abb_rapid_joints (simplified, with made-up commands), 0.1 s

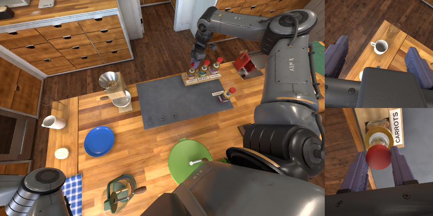R joints 108 61 -130 71 -70 15 35, 496 -563 1094, 0 0 -100, -90 43 0, 38. L joints 63 10 22 83 10 -104 -33, 685 472 1423, 71 0 -70, 0 -100 0, 94. Torso joints 583. Base. Head -39 69. Camera 203 -35 1690, 28 -23 -93, -63 -77 0
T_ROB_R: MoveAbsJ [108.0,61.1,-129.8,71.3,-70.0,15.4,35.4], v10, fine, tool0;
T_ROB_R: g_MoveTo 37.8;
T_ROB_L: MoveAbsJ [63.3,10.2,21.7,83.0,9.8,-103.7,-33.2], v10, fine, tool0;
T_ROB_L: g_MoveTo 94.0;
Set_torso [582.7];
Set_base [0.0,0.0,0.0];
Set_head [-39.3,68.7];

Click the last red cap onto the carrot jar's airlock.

T_ROB_R: MoveAbsJ [107.9,61.2,-129.8,71.4,-69.9,15.3,35.4], v10, fine, tool0;
T_ROB_R: g_MoveTo 28.0;
Set_base [0.0,0.1,0.0];
